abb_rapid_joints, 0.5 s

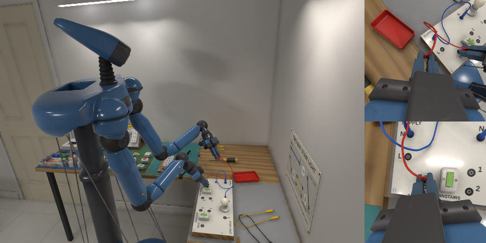R joints -48 6 103 -26 -83 43, 471 80 54, 59 2 -80, 4 -100 0, 10. L joints 18 16 104 44 -104 -61, 565 217 149, 35 -60 -72, -87 -50 0, 10. Torso joints 675. Base. Camera 332 -1032 888, 2 93 -36, 100 -4 -6
T_ROB_R: MoveAbsJ [-48.3,6.4,103.1,-25.5,-83.1,43.1], vmax, fine, tool0;
T_ROB_R: g_MoveTo 10.1;
T_ROB_L: MoveAbsJ [18.3,16.1,104.3,44.4,-104.0,-60.7], vmax, fine, tool0;
T_ROB_L: g_MoveTo 10.1;
Set_torso [675.2];
Set_base [0.0,0.0,0.0];

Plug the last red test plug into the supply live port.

T_ROB_R: MoveAbsJ [-48.5,6.5,103.2,-26.0,-83.6,42.9], vmax, fine, tool0;
T_ROB_R: g_MoveTo 25.5;
T_ROB_L: MoveAbsJ [18.3,16.0,104.2,44.4,-103.9,-60.8], vmax, fine, tool0;
T_ROB_L: g_MoveTo 0.0;
Set_base [0.0,0.1,0.0];
